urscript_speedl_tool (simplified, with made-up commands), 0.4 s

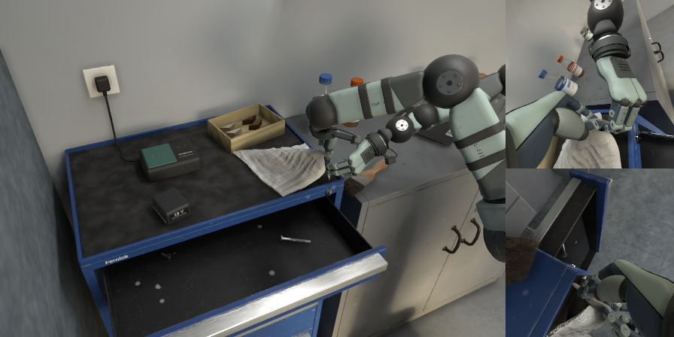R 212 652 835, -80 52 30, -35 0 -94, 0, tips 11 38 105, 18 38 104, 3 49 108, -11 47 104. L 195 606 837, 0 100 -1, -35 -1 -94, 0, tips 14 -35 104, 14 -48 106, 5 -38 53, -8 -36 47. Camera 806, 0 61 79, 100 0 0

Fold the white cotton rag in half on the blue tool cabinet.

right: speedl(in_tool([-0.015, 0.001, -0.009, 0.00, 0.00, 0.00]), a=5)
right: rq_move(255)
right: set_thumb([0.000, 0.000, 0.000])
right: set_index([0.000, 0.000, 0.000])
right: set_middle([0.000, 0.000, 0.000])
right: set_ring([0.000, 0.000, 0.000])
left: speedl(in_tool([0.001, 0.000, -0.009, 0.00, 0.00, 0.00]), a=5)
left: rq_move(255)
left: set_thumb([0.001, -0.003, -0.002])
left: set_index([0.000, 0.000, 0.000])
left: set_middle([0.000, 0.000, 0.000])
left: set_ring([0.000, 0.000, 0.000])
